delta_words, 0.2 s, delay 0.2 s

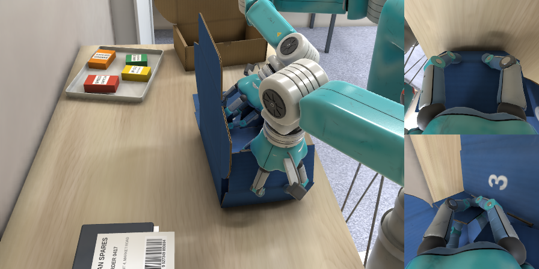R 49 544 758, -70 70 -11, 60 50 -63, 1, tips 0 -7 122, 7 0 122, 0 8 123, -8 0 121. L 119 489 518, 0 96 27, -60 22 -77, 51, tips 0 33 124, 32 0 123, 0 -32 123, -32 0 123. Base. Camera 573, 0 61 79, 100 0 0

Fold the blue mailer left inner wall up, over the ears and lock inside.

R down 11 away 1 tipaway 1 cw 1 tipleft 2 close 1t500520485i470500475m500468473r527500478 L left 3 up 5 away 15 tipnear 3 tipright 1 close 1t500498500i501500500m500499500r500500500 B500500500
